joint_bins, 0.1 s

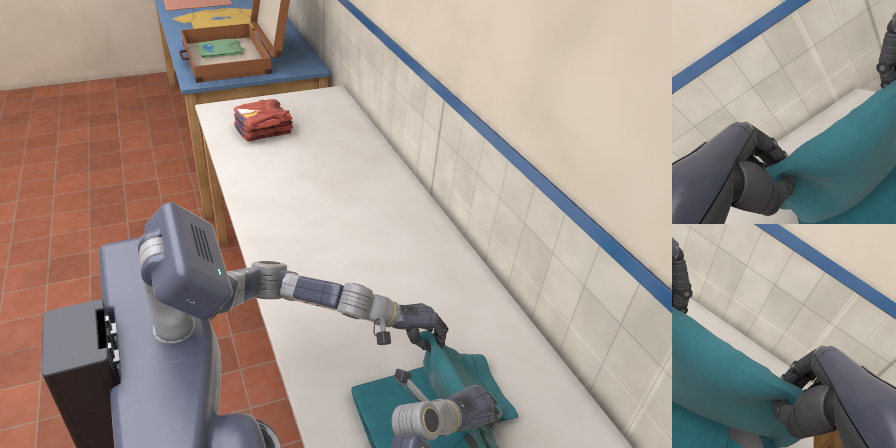R joints 50 68 -85 107 27 -57 59, 580 -128 165, 36 17 -92, 92 9 38, 4, tips 17 43 122, 21 62 125, 4 61 125, -13 56 122, -27 57 110. L joints 36 58 -74 103 20 -65 53, 585 61 164, 35 -18 -92, -92 13 -38, 3, tips 16 -42 122, 20 -61 125, 4 -61 125, -12 -60 121, -27 -58 109. Torso joints 541. Base. Camera 44 -695 1226, 28 73 -62, 94 -35 1

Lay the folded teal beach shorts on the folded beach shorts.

133 122 123 136 117 127 131 0 128 128 128 128 128 128 128 128 128 128 128 128 128 128 128 133 122 122 135 119 129 130 0 128 128 128 128 128 128 128 128 128 128 128 128 128 128 128 127 128 128 128
